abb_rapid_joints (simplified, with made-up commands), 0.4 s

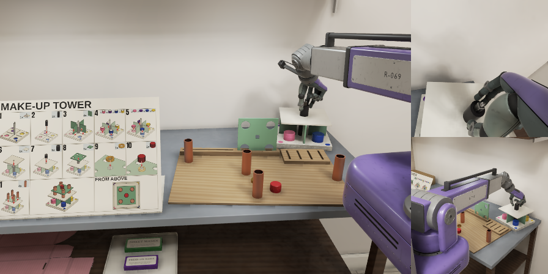R joints -5 84 153 -32 -60 74, 783 -4 135, 14 9 -99, 58 -81 1, 35, tips 14 24 122, 24 75 123, 6 73 122, -8 29 66, -18 31 58. Torso joints 695. Base. Camera -376 524 538, 91 -13 -39, -14 -99 -1
MoveAbsJ [-5.4,84.0,152.8,-32.3,-59.8,73.5], v10, fine, tool0;
g_MoveTo 35.2;
Set_thumb [14.0,23.9,121.7];
Set_index [23.6,74.8,122.6];
Set_middle [5.6,73.3,122.5];
Set_ring [-8.3,28.7,66.4];
Set_little [-17.5,30.8,58.0];
Set_torso [694.8];
Set_base [0.0,0.0,0.0];

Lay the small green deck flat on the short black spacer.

MoveAbsJ [-5.4,85.3,151.1,-31.9,-60.9,72.8], v40, fine, tool0;
g_MoveTo 42.8;
Set_thumb [14.5,19.3,121.6];
Set_index [23.6,76.6,122.6];
Set_middle [6.6,76.3,122.5];
Set_ring [-8.2,30.9,76.3];
Set_little [-17.7,32.0,69.8];
